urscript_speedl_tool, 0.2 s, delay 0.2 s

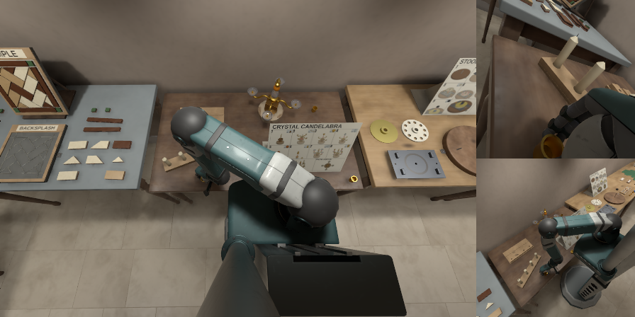R -185 957 257, -9 99 -10, -74 0 67, 24, tips 15 24 125, 24 62 126, 7 64 126. Base. Head 0 69. Camera 988, 0 93 36, 100 0 0

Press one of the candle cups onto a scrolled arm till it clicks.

speedl(in_tool([0.002, -0.001, -0.024, 0.00, 0.00, 0.00]), a=5)
rq_move(242)
set_thumb([0.002, 0.022, -0.014])
set_index([-0.003, -0.019, -0.009])
set_middle([0.000, -0.011, -0.006])
set_base([0.000, 0.000, 0.00])
set_head([0.00, 0.00])
